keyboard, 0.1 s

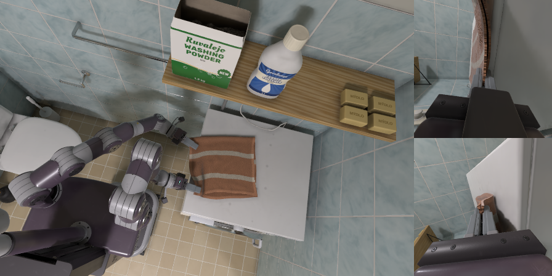R 88 1165 127, 92 32 -24, -31 95 8, 8. L 76 1202 344, 85 20 -49, -17 98 11, 9. Camera 2062, 11 95 31, 99 -11 0

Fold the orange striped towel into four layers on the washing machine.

L> r1 x1
